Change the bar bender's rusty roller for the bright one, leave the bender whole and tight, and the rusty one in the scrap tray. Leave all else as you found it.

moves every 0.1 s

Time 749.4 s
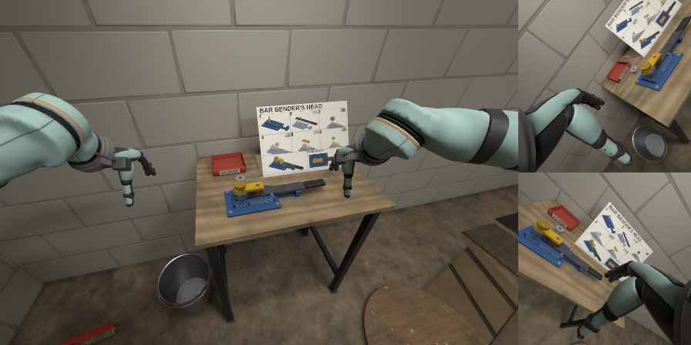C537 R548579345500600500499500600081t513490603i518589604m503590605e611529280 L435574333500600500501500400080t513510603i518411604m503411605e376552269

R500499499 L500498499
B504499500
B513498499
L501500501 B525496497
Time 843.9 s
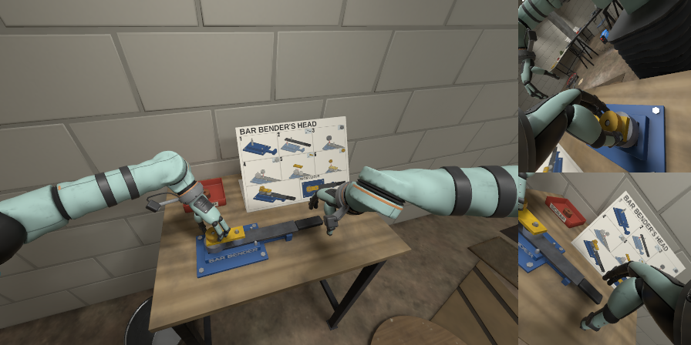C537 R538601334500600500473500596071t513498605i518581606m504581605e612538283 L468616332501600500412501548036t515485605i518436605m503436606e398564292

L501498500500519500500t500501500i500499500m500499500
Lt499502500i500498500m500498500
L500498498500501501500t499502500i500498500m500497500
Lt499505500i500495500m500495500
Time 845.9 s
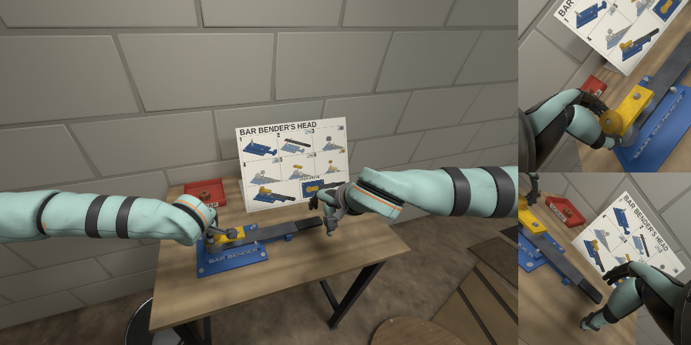C537 R538601334500600500473500596071t513498605i518581606m504581605e612538283 L468617333502600499520499402039t513487605i518435606m504435606e398556293

L501497499501459502500t500496500i500501500
L500497498501487502500t500496499i499503499m500502499
L499498498501520501500t502480495i499513497m500507497
L499499498500540500500t503466488i499523493m500512495
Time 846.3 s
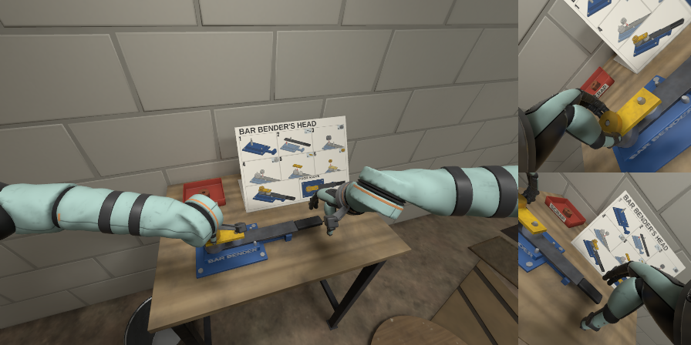C537 R538601333499600500473500596071t513498605i518581606m504581605e611538282 L468616332500600500522500402035t513484604i518436605m503437605e403554295

L499498498500550500500t503465487i499524493m500513496
L499498499500554500500t503467488m501514496
L499499499500555500500t502470490i500522494m501513497
L499499499500553500500t501474492i500519495m501511497
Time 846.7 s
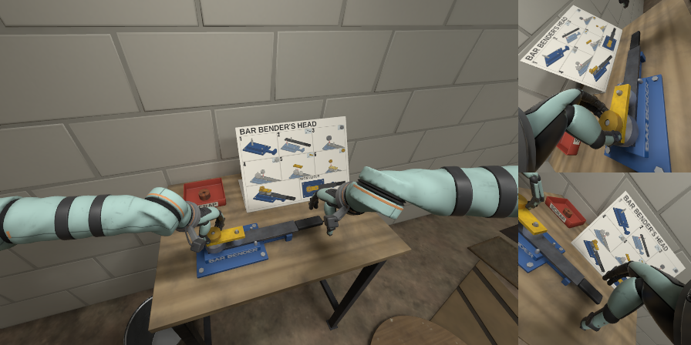C537 R538601334500600500473500596071t513498605i518581606m504581605e612538283 L468617332499600499444499417033t514483604i518437605m503437605e389556285

L499499499500550500500t500480495i500515497m501509498
L499499499500548499500t499486497i500511498m501506498
L499498500500548499500t499490498i500508499m501505499
L500498500500550499500t499494499i500506499m500504499
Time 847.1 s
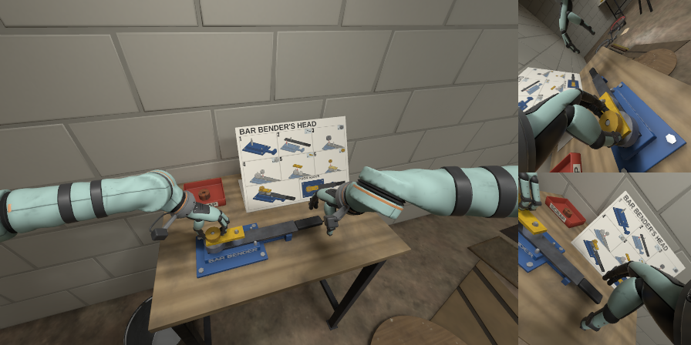C537 R538601334500600500473500596071t513498605i518581606m504581605e612538283 L468616332499600501403499477035t513484605i518436605m504437605e388556284

L500498500499553499500t499493499i500507499m500505499
L500498499499552499500t499495499i500505499m500503499
L500498499500547500500t500499500i500501500m500501500
L501498499500530500500t500501500i500499500m500499500
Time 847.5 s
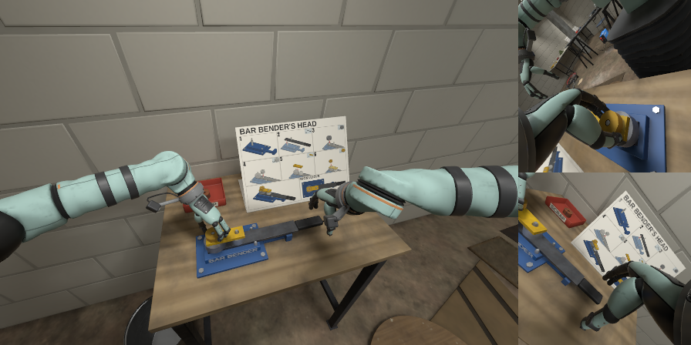C537 R538601333500600500473500596071t513498605i518581606m504581605e612538282 L468616332500600501412500547037t514486605i518436605m503437606e398563292

L500498499499497500500i500498500m500498500
L499498499500468500500t499501500i500498500m500497500e481492488
L499498498500453501500t500502500i500497500m500497500
L499498498500448500500t500506500i500496500m500496500
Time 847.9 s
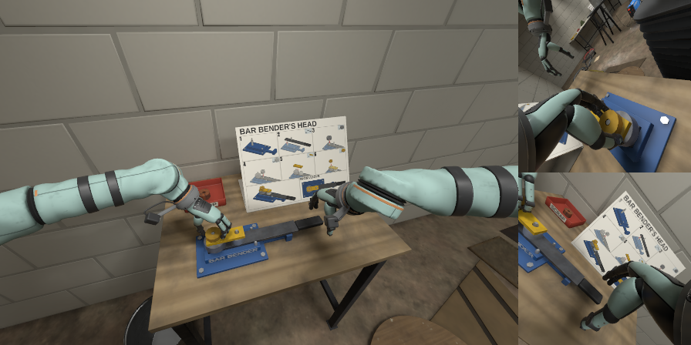C537 R538601333500600500473500596071t513498605i518581606m504581605e612538283 L468616332499600500400499499042t513488605i518433605m503434606e393560288

L500499499501450500500t500504500
L501499499501452499500i500499500
L501498498500453499500
L501498498500453499500e500506500
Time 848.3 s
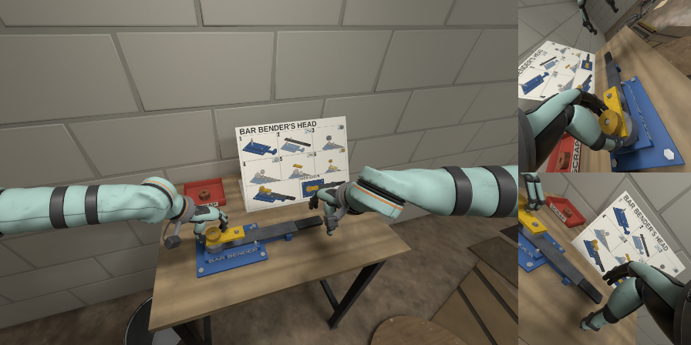C537 R538601334500600500473500596071t513498605i518581606m504581605e612538283 L468617332499600499427498432047t513491605i518431605m503431605e388552284

L501498499501450500500t500499500
L501498500501447500500t500498500i500501500m500501500
L501497500502445500500t500495500i500505500m500505500
L501498500502445501500t500495500
